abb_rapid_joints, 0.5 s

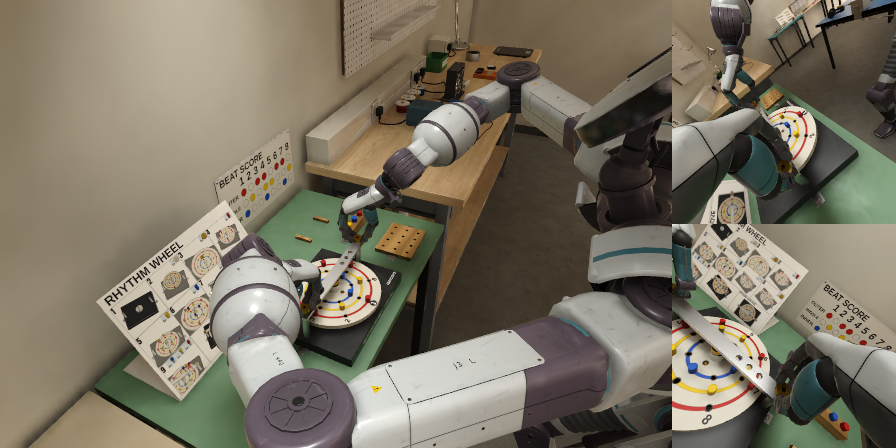R joints 123 55 -110 123 50 -59 70, 675 -156 137, -1 0 -100, 98 20 -1, 16, tips 21 41 152, 34 78 154, 9 76 154. L joints 120 50 -105 99 123 -56 -65, 678 148 137, 2 0 -100, 17 99 0, 17, tips 22 -39 153, 33 -76 154, 9 -78 154. Torso joints 446. Base. Camera 246 748 923, 39 -70 -60, -89 -46 -4
T_ROB_R: MoveAbsJ [123.1,54.7,-109.8,122.6,50.0,-58.8,70.5], vmax, fine, tool0;
T_ROB_R: g_MoveTo 15.8;
T_ROB_R: Set_thumb [21.2,41.2,152.1];
T_ROB_R: Set_index [33.8,78.4,153.9];
T_ROB_R: Set_middle [8.8,76.3,153.6];
T_ROB_L: MoveAbsJ [119.5,50.3,-104.9,99.0,123.4,-56.4,-65.2], vmax, fine, tool0;
T_ROB_L: g_MoveTo 17.5;
T_ROB_L: Set_thumb [22.3,-39.4,153.0];
T_ROB_L: Set_index [33.5,-76.1,154.2];
T_ROB_L: Set_middle [9.1,-78.4,154.1];
Set_torso [445.9];
Set_base [0.0,0.0,0.0];

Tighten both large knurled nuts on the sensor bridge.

T_ROB_R: MoveAbsJ [118.8,41.1,-104.2,118.7,54.5,-99.1,122.7], vmax, fine, tool0;
T_ROB_R: g_MoveTo 0.8;
T_ROB_R: Set_thumb [25.7,62.2,145.1];
T_ROB_R: Set_index [31.5,66.1,150.0];
T_ROB_R: Set_middle [8.6,66.9,149.7];
T_ROB_L: MoveAbsJ [117.4,36.8,-102.0,84.6,126.7,-90.8,-110.8], vmax, fine, tool0;
T_ROB_L: g_MoveTo 1.9;
T_ROB_L: Set_thumb [20.9,-55.5,148.0];
T_ROB_L: Set_index [32.3,-69.9,152.3];
T_ROB_L: Set_middle [8.9,-71.9,151.8];
Set_torso [444.9];
Set_base [-0.1,-0.1,0.0];
